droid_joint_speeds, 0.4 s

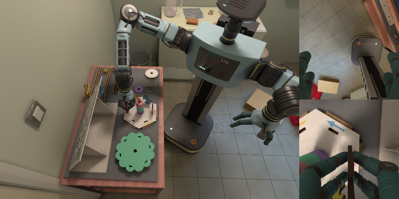R joints -39 120 20 113 -76 51 -86, 454 -321 95, 14 8 -99, 51 -86 0, 0, tips 18 -6 130, 19 9 130, -19 8 130, -19 -7 130. L joints 112 68 -80 122 -66 111 -31, 356 253 307, 0 0 -100, 0 -100 0, 112, tips 19 66 131, 19 -66 131, -19 -66 131, -19 66 131. Torso joints 730. Base. Camera 790 59 936, -45 -30 -84, -55 83 0

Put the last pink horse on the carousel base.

[-0.01, 0.00, 0.00, -0.01, 0.00, -0.01, 0.00, 1.00, 0.000, -0.002, 0.003, 0.000, 0.000, -0.003, 0.000, 0.000, 0.000, 0.000, 0.000, 0.000, 0.00, 0.00, 0.00, 0.00, 0.00, 0.00, 0.00, 0.00, 0.000, 0.000, 0.000, 0.000, 0.000, 0.000, 0.000, 0.000, 0.000, 0.000, 0.000, 0.000, 0.000, 0.000, 0.000, 0.000]
